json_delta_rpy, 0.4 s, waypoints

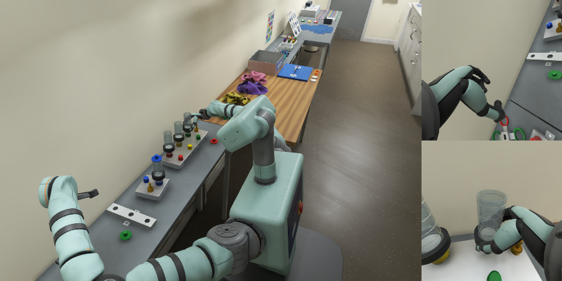R 627 -566 901, 35 54 -77, 84 -54 1, 50, tips 15 8 105, 20 70 105, 4 72 105. L 574 295 1077, 0 0 -100, -90 44 0, 29, tips 13 -11 91, 13 -68 92, 5 -36 62. Base. Camera -52 687 1764, 33 -76 -56, -91 -40 2

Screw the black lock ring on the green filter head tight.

{"right": {"position": {"x": -0.2, "y": 1.5, "z": -10.0}, "rotation": {"roll": 0.0, "pitch": 0.4, "yaw": 0.2}, "grip": 0.44, "thumb": {"thumb_x": 3.7, "thumb_y": 50.0, "thumb_z": -20.8}, "index": {"index_x": -3.4, "index_y": -36.1, "index_z": -11.2}, "middle": {"middle_x": 0.0, "middle_y": -22.3, "middle_z": -5.2}}, "left": {"position": {"x": 1.0, "y": -0.1, "z": -0.7}, "rotation": {"roll": 0.0, "pitch": 0.1, "yaw": 0.0}, "grip": 0.35, "thumb": {"thumb_x": -0.1, "thumb_y": 0.5, "thumb_z": -0.1}, "index": {"index_x": 0.1, "index_y": -0.7, "index_z": 0.4}, "middle": {"middle_x": 0.0, "middle_y": 0.0, "middle_z": 0.1}}, "base": {"forward": -0.1, "left": 0.1, "turn_left": 0.0}}
